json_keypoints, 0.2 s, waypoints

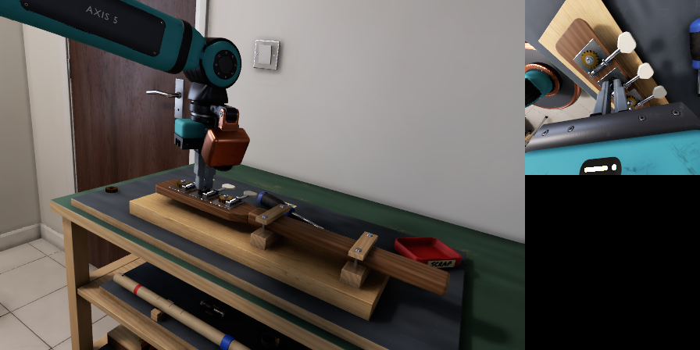R 583 -204 109, 0 0 -100, 86 -50 0, 7. Camera 66 -582 335, 86 42 -30, 47 -88 11
{"arm": {"points": [582.7, -203.8, 229.3, 571.1, -196.6, 109.3, 594.6, -210.4, 109.3]}}

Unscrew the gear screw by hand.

{"arm": {"points": [582.1, -203.7, 229.0, 573.0, -205.1, 109.0, 592.9, -202.0, 109.1]}}
